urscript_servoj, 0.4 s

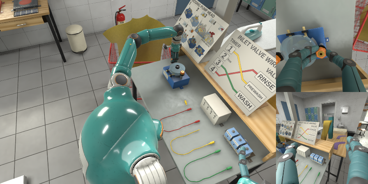R joints 11 63 65 132 99 -66 94, 376 -365 427, 88 47 -7, 48 -88 4, 126, tips 0 -75 146, 12 74 147, -12 74 147. L joints 92 83 -74 67 -80 91 83, 526 506 139, -1 1 -100, 21 98 0, 16, tips 0 16 145, 12 -15 146, -12 -18 146. Torso joints 456. Base. Camera -79 -435 1050, 21 61 -76, 94 -34 -1
servoj([0.1902, 1.1082, 1.1325, 2.3032, 1.7237, -1.1504, 1.6387]) # right
rq_move(0) # right
set_thumb([0.000, -0.075, 0.146]) # right
set_index([0.012, 0.074, 0.147]) # right
set_middle([-0.012, 0.074, 0.147]) # right
servoj([1.5980, 1.4475, -1.2991, 1.1719, -1.3968, 1.5847, 1.4490]) # left
rq_move(222) # left
set_thumb([0.000, 0.016, 0.145]) # left
set_index([0.012, -0.015, 0.146]) # left
set_middle([-0.012, -0.018, 0.146]) # left
set_torso([0.456])
set_base([0.000, 0.000, 0.0000])

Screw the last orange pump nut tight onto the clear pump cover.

servoj([0.1876, 1.1037, 1.1282, 2.3032, 1.7222, -1.1502, 1.6348]) # right
servoj([1.5938, 1.4375, -1.2962, 1.1643, -1.3993, 1.5872, 0.5564]) # left
rq_move(252) # left
set_thumb([0.000, -0.004, 0.135]) # left
set_index([0.012, -0.002, 0.141]) # left
set_middle([-0.012, -0.002, 0.140]) # left
set_torso([0.457])
set_base([0.000, 0.000, -0.0002])
